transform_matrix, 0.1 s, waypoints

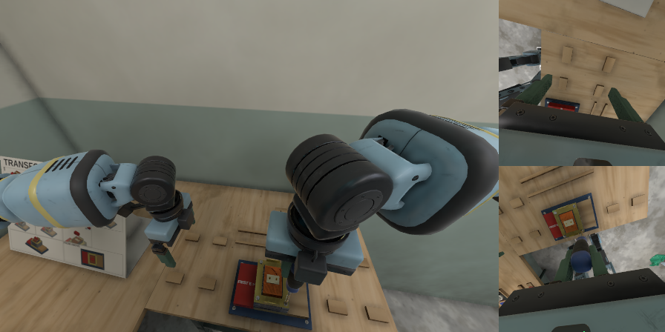R 308 -81 239, 0 -1 -100, -22 -97 1, 29. L 425 175 131, 0 0 -100, 99 -15 0, 106. Head 0 38. Camera 182 0 564, 79 0 -62, 0 -100 0
right matrix: 0.974 -0.224 0.000 0.308 -0.224 -0.974 -0.011 -0.081 0.002 0.010 -1.000 0.239; gripper: 0.029
left matrix: 0.154 0.988 0.004 0.425 0.988 -0.154 0.005 0.175 0.005 0.003 -1.000 0.131; gripper: 0.106
head: 0.000 0.665

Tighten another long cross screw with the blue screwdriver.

right matrix: 0.603 -0.798 -0.006 0.307 -0.798 -0.603 -0.008 -0.082 0.003 0.010 -1.000 0.237; gripper: 0.000
left matrix: 0.155 0.988 0.001 0.426 0.988 -0.155 -0.004 0.175 -0.004 0.001 -1.000 0.131
head: -0.008 0.678
